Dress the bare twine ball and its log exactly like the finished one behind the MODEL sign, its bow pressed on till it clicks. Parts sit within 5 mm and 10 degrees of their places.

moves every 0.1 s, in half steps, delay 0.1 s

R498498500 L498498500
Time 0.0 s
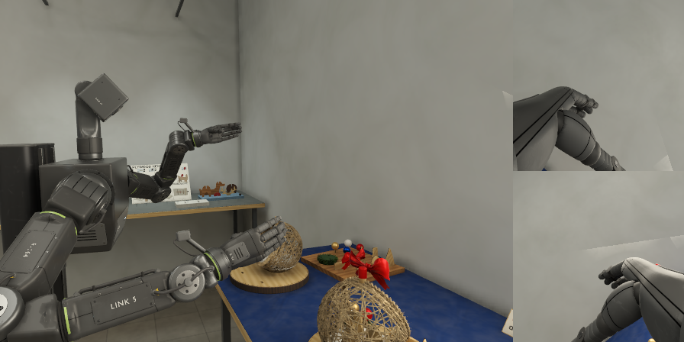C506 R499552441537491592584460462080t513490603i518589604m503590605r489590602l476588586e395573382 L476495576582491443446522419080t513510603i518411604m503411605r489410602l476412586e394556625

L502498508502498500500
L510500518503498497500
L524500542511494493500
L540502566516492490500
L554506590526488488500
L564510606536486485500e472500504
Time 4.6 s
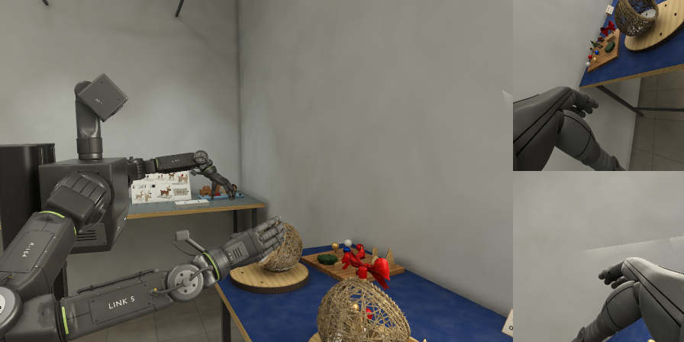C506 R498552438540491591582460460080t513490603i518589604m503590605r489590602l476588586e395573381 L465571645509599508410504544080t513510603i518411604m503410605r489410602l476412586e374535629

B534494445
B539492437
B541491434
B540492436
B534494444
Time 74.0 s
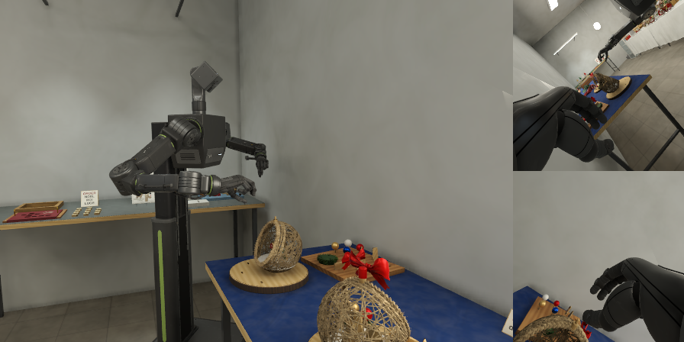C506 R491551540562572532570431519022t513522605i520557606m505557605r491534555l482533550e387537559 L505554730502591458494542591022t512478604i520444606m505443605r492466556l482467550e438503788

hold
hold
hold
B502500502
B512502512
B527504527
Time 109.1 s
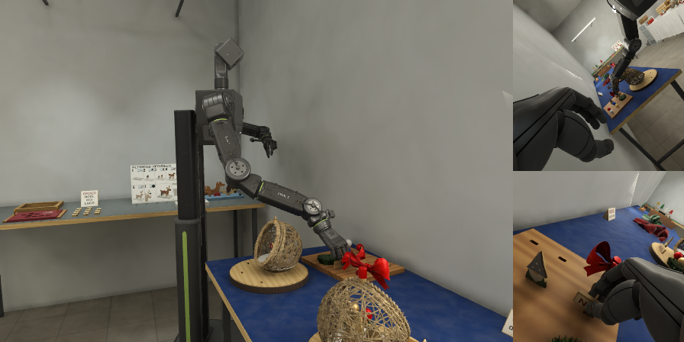C506 R570608544524597509546497411001t513532604i520546605m504545605r492533551l482533546e481536574 L518529742510591459478542588022t512478604i520444606m505443605r492466556l482467550e441478787

R498470500e487496487
R498478499e489498490
Rr500501498l500501499e495500495
hold
hold
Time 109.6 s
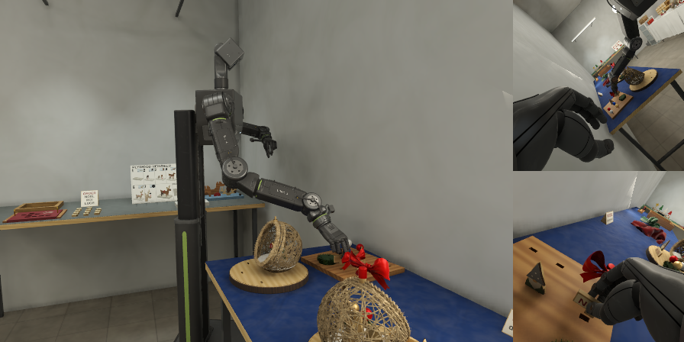C506 R570604544525596509546496411001t513532604i520546605m504545605r492534548l482534544e479535572 L518529742510591459478542588022t512478604i520444606m505443605r492466556l482467550e441478787

hold
R497488497500500502500
R492474494501498504500
R484446485503494512500
R472422476507488519500
R455398467511482528500
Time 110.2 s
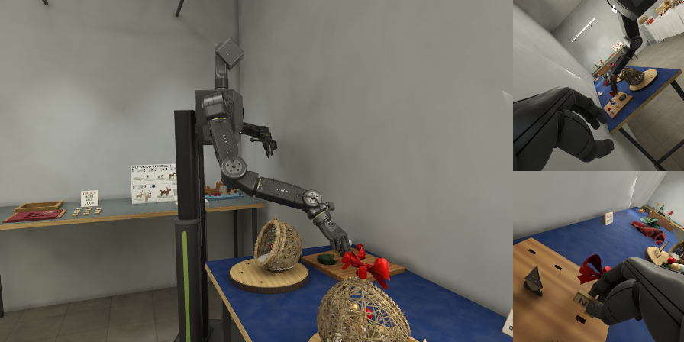C506 R569599543522597510547498412001t513532604i520546605m504545605r492534548l482534544e476533568 L518529742510591459478542588022t512478604i520444606m505443605r492466556l482467550e441478787

R442384462516474533500e459424405
R427376462519466539500
R417376462524460540500
R405380465527454537500
R398384467529450534500
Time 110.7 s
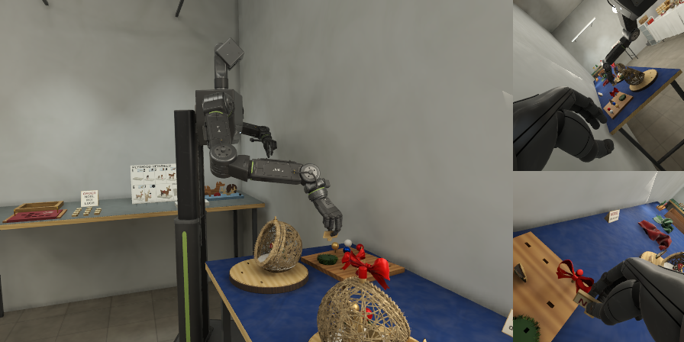C506 R556577536497598522561519423001t513532604i520546605m504545605r492534548l482534544e467517550 L518529742510591459478542588022t512478604i520444606m505443605r492466556l482467550e441478787

R386396469531444528500
R377408474534438521500
R370430481535432510500
R368454490537428500500
R366486499534428486500e399484509
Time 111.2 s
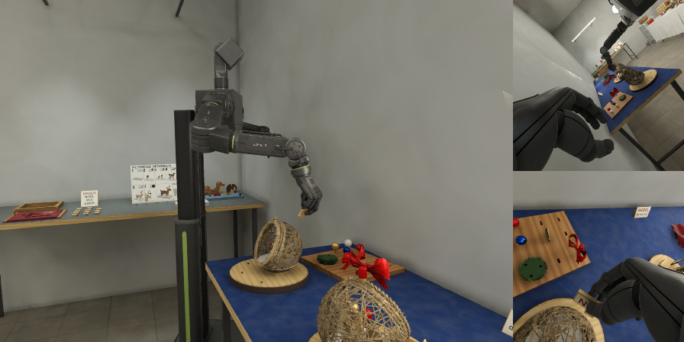C506 R532560531471589534580542457001t513532604i520546605m504545605r492534548l482534544e452496539 L518529742510591459478542588022t512478604i520444606m505443605r492466556l482467550e441478787

R363516502527430475500t501517493r500501499l500501499e394520529
R363548504521436466500e391538544
R366574507514442462500e396552557
R376596513508448457500e411564566
R387610516502454456500
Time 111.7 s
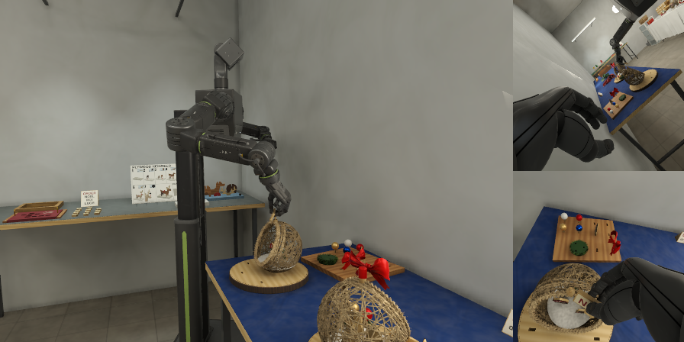C506 R507566532472589535596529503001t513532604i520546605m504545605r492535547l482535543e432504548 L518529742510591459478542588022t512478604i520444606m505443605r492466556l482467550e441478787

R398620520498460455500
R409628524494466458500
R424628524491472463500
R440622523491478469500
R457606518493486479500
